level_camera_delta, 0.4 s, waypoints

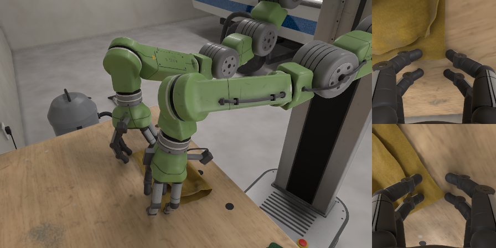R -142 467 525, 0 99 -14, -100 1 5, 35, tips 18 -25 146, 18 26 147, -18 26 146, -18 -25 146. L -74 464 376, -27 96 -6, 22 0 -97, 35, tips 19 25 147, 18 -26 147, -18 -25 146, -18 25 146. Camera 1364, -1 58 82, 100 3 0

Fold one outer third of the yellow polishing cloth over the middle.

R500502500500500500501t500500500i500500500m500500501r500500500 L501504500500500500501t500500500i500500500m500500500r500500500
